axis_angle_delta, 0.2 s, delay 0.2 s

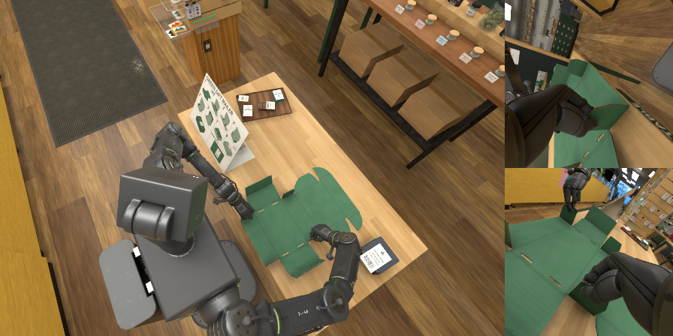R 496 -116 64, -18 1 -98, -7 100 2, 0, tips 13 34 104, 18 44 105, 2 43 104, -11 41 103, -24 41 92. L 301 121 64, 40 -1 -92, 2 100 0, 0, tips 13 -32 104, 20 -42 105, 6 -42 105, -8 -34 49, -18 -34 44. Base. Camera 132 -170 1219, 23 38 -90, 87 -50 1

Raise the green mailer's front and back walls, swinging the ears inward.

right position: -0.1 0.0 -0.4; rotation: -0.33 0.19 -0.92 0.2; thumb: 0.4 3.2 -1.9; index: -0.2 -1.9 -1.0; middle: 0.2 -0.7 -0.3; ring: 0.2 -0.8 -0.4; little: 0.0 0.0 0.0
left position: 0.1 0.0 -0.3; rotation: 0.35 -0.84 0.42 0.1; gripper: 0.0; thumb: 0.5 -3.2 -1.9; index: -0.6 1.8 -1.0; middle: -0.3 1.6 -1.0; ring: 0.0 -0.1 -0.1; little: 0.0 -0.1 -0.1
base: 0.0 0.0 0.0
